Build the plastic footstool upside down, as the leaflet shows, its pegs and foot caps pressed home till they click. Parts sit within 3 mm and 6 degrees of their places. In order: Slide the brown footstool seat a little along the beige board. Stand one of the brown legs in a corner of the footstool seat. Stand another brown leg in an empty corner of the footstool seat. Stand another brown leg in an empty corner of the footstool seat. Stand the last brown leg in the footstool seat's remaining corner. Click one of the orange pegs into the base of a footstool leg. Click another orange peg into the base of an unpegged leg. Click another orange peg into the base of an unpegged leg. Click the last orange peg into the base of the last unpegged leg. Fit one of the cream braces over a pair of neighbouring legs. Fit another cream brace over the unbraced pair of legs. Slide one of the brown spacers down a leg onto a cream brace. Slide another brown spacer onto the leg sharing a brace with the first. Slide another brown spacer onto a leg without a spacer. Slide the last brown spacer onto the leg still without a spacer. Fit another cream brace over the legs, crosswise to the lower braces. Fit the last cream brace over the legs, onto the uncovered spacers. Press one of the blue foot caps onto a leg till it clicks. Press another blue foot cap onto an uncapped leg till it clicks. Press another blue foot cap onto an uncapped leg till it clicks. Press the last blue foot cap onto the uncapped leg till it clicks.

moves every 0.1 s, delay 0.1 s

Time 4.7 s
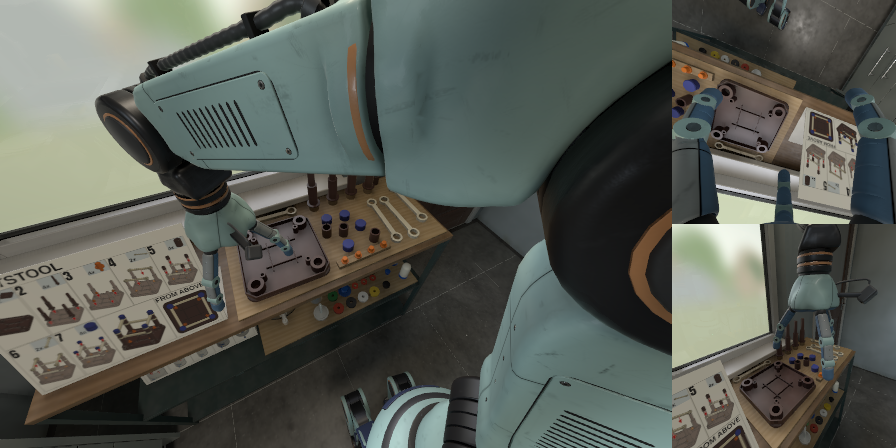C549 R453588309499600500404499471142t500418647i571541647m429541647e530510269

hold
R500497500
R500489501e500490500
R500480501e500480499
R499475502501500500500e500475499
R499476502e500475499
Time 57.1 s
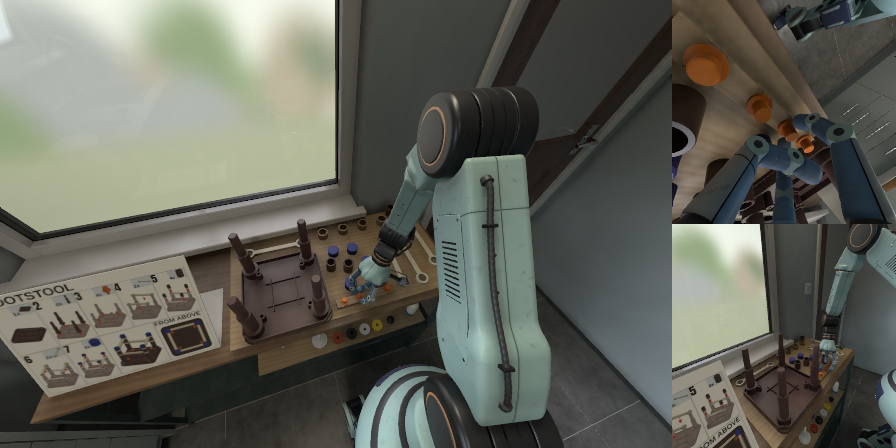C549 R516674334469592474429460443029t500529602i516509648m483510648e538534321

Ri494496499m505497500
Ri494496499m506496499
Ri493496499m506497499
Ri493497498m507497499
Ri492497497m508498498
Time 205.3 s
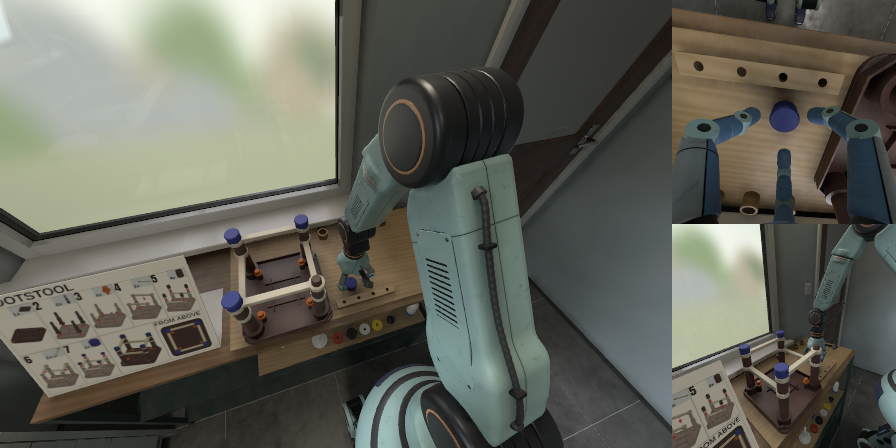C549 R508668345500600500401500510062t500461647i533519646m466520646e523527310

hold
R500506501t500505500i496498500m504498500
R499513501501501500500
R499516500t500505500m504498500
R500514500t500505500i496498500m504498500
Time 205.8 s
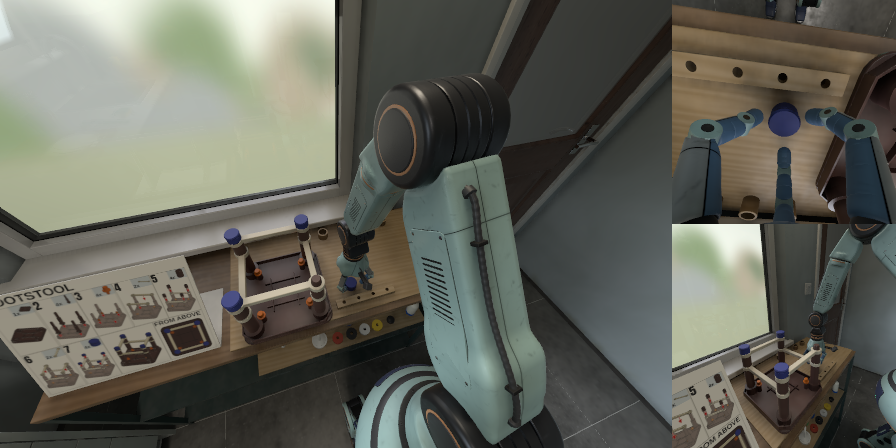C549 R508673345500600500401500511053t500466647i530517646m470518646e522530313

R500508500t500505500i496498500m504498500
Rt500505500m504498500
Rt500505500i496498500m503498500
Rt500505500i496498500m503498500
Rt500505500m503498501
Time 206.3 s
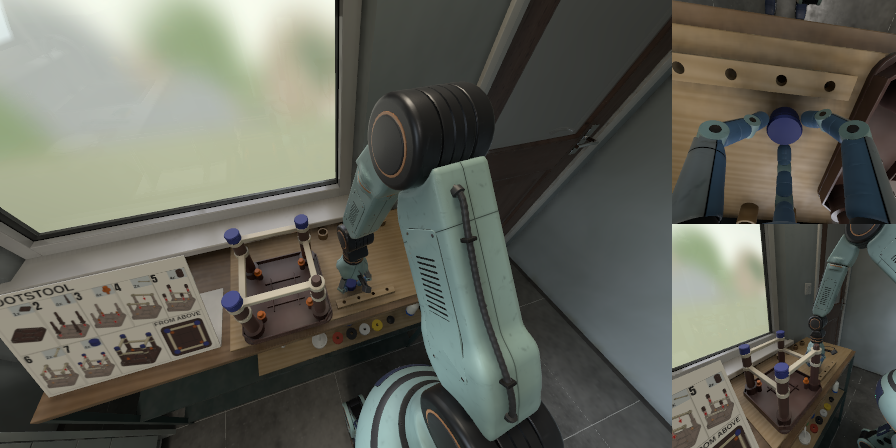C549 R508675345500600501401500511041t500473647i525515646m475515646e521531314

Rt500505500i496498500m503498500
R500498500t500501500i500499500m500499500
R500489500t500513494i484490493m516491492
R500477499500499500500t500525486i470482481m530482481
R499465496500498500500t500533480i461477471m539478471
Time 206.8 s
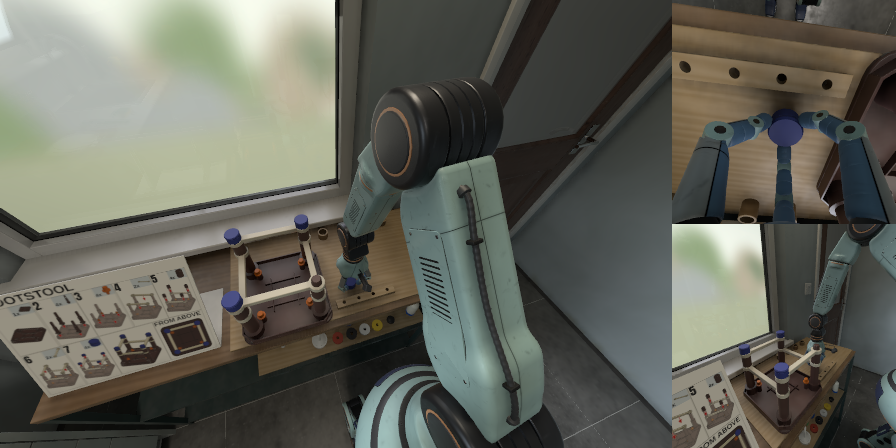C549 R508669345500600501401500511035t500477646i523513646m477514646e523528310

R497458493499496500500t500531481
R495453490499495500500t500530482i463478472m537479473
R493451488499495500500
R490450487499495500500t500529483m537478473
R487451488499495500500
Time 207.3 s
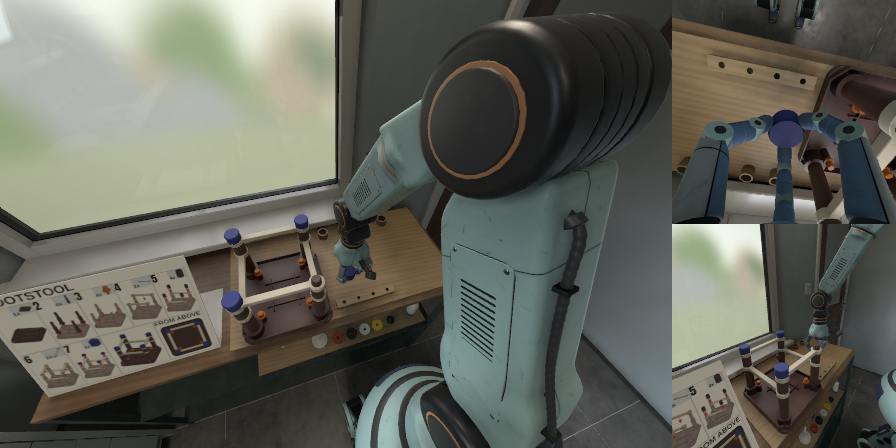C549 R505644339500600500400500502033t500479645i522513645m478514645e530514290

R485452488499496500500
R483454488499496500500
R479455486499496500500
R476458483499495500500
R473464479499495500500
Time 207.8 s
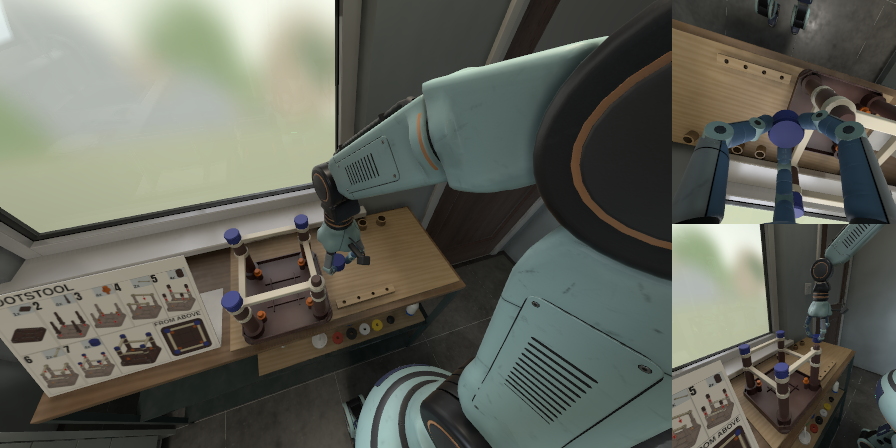C549 R494618331500600500400500493033t500479645i522513645m478513645e536508272

R472472476499495500500
R476486479499495500500
R483498484499495500500
R491503492
Ri462479472m537479473
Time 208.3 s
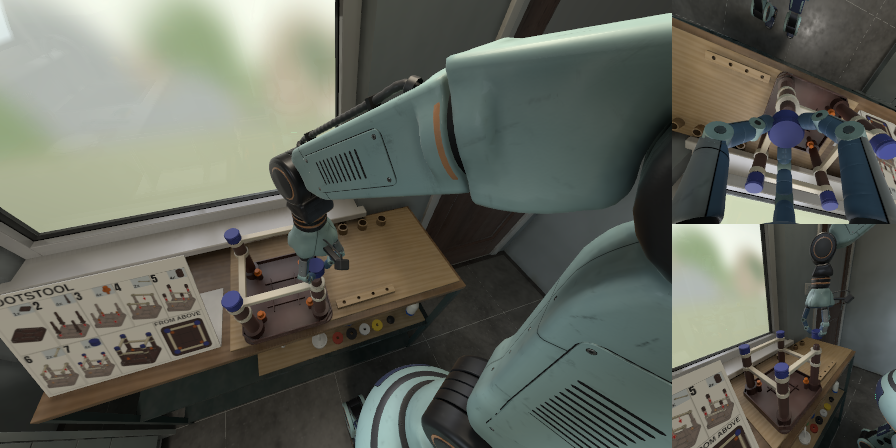C549 R484611321501600499401501485033t500479645i522513645m478513645e538507267

hold
hold
R501509500499500501500
R502517500
R502518500499500501500
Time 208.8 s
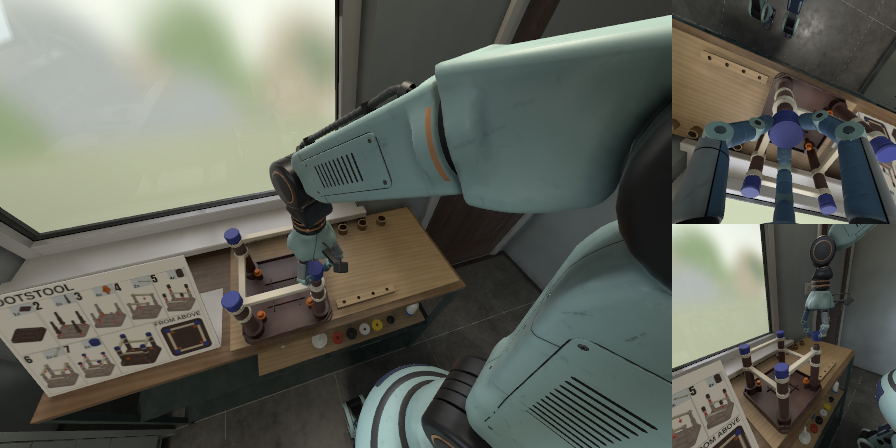C549 R484615321500600498401499485033t500479645i522514645m478514645e536507269

R501515500
R500513500
R500512500
R500511499
R500511500
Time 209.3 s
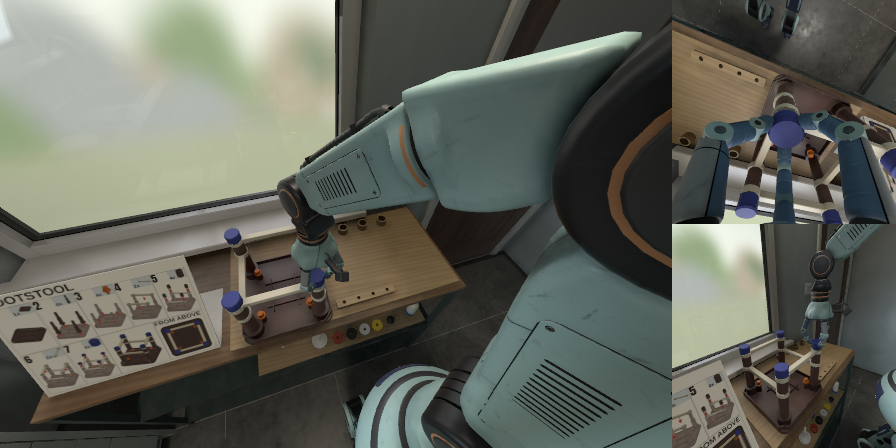C549 R484622321499600498401499485033t500479645i522514645m478514645e534508272

R500511500
R500514500
R500513500t500529483i464478474
R500512500
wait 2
R500504500
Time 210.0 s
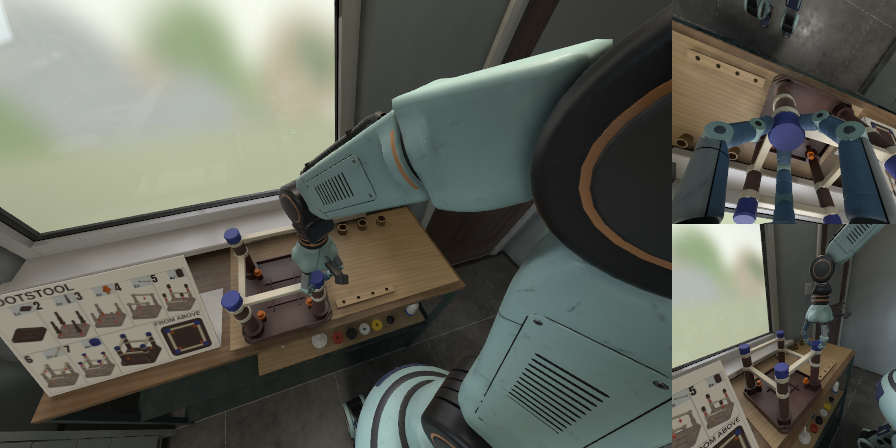C549 R484624321498600498401498485032t500480644i522513644m477513645e532508273

R500498500
R500498500
R500498500
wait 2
Rt500515493i479488490m521488490
Rt500500499i499500500m501500500
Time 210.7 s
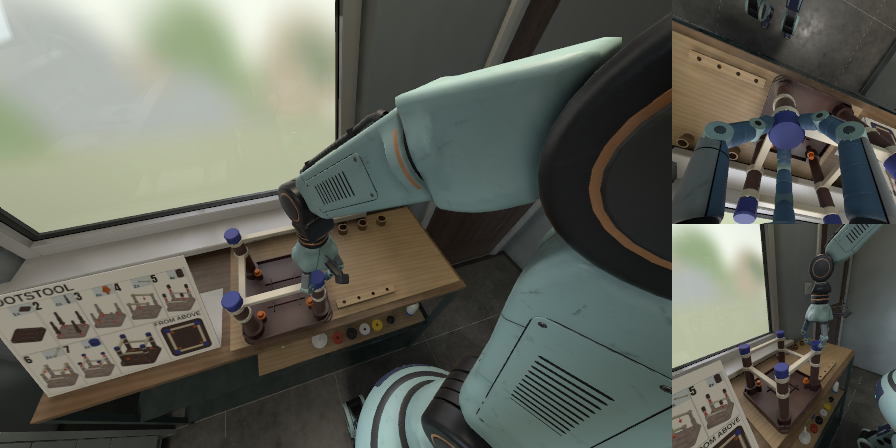C549 R484623321499600497401499485033t500479645i522514645m477513645e533508272

Rt500498500i502501500m498501500
Rt500496500i503501500m497502500
Rt500497500i503501500m497502500
Rm498501500
Rt500497500
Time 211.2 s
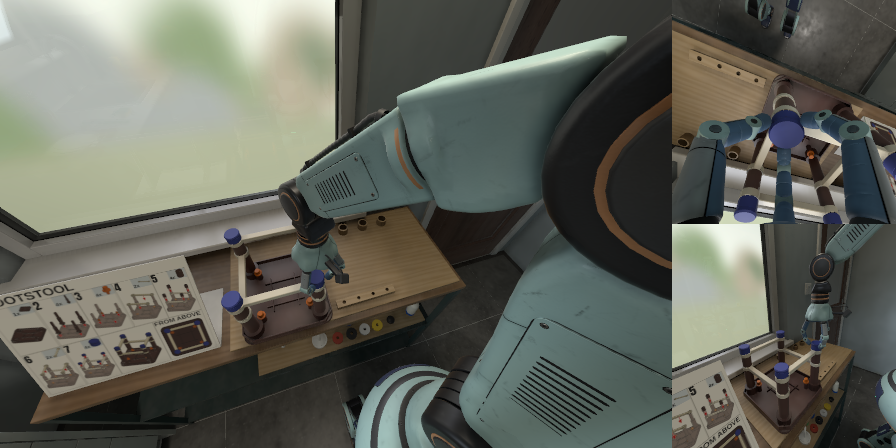C549 R484623321499600498401499485043t500474645i526516646m473516646e533508272

Rt500495501
Rt500495501i502500500
Rt500496501i502501501m499501500
Rt500497501
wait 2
R500489500t500487500i510506500m489506500
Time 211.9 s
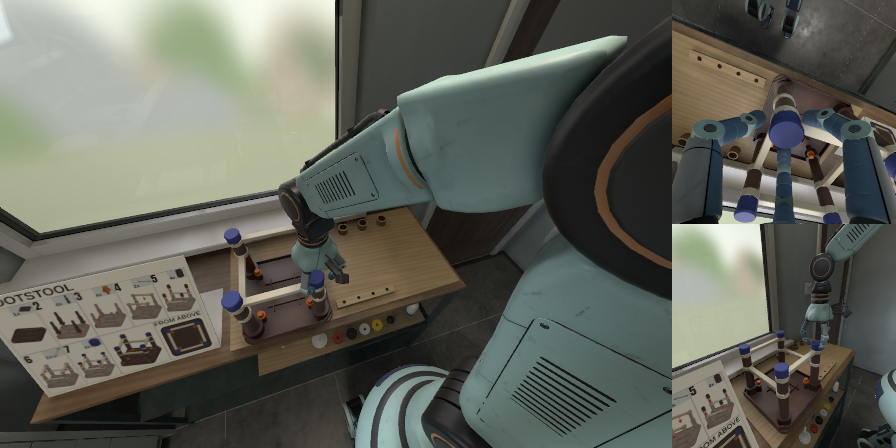C549 R484623321499600498401499485050t500468647i528517647m472517646e533508272

R502478503t500480500i517509500m483510500
R511474514i516509500
R520476526
R525478533501500499500m496502500
R526481535
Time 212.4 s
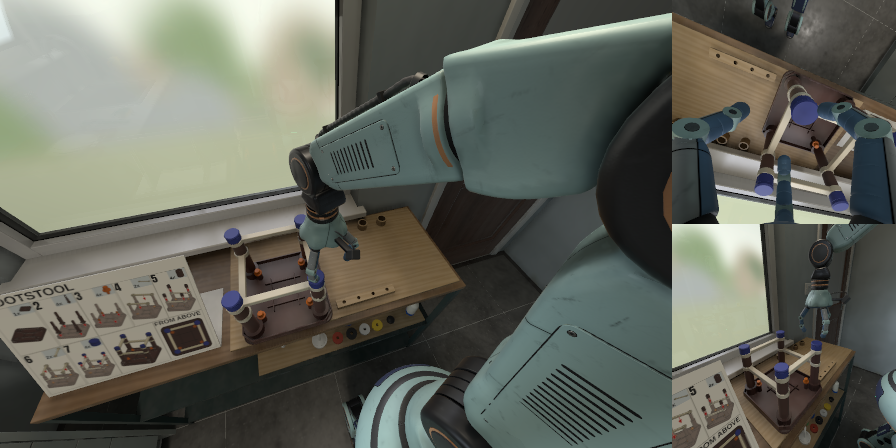C549 R492610331499600498401499485088t500448647i545526647m455526646e538507269

R527481536
R527481536
R527482536501500499500
R525484533
R519491526
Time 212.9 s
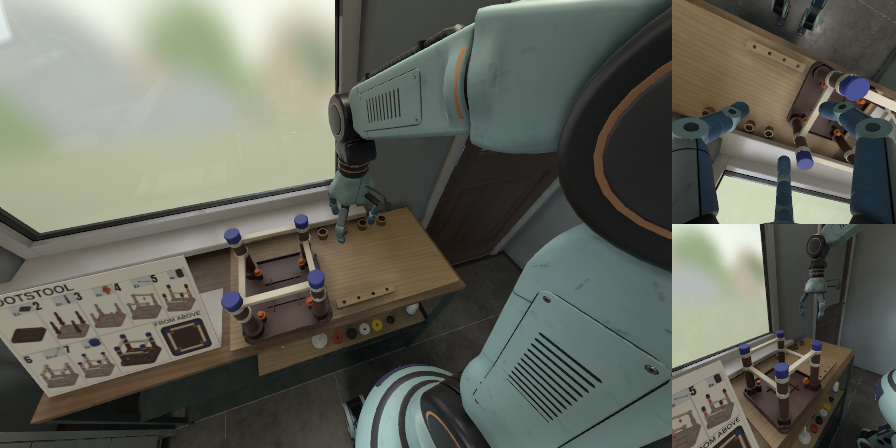C549 R506600350499600499401499485089t500448647i545526647m455526646e538508275

R514498518501500499500
R507501509
R502501502501500500500
hold
hold
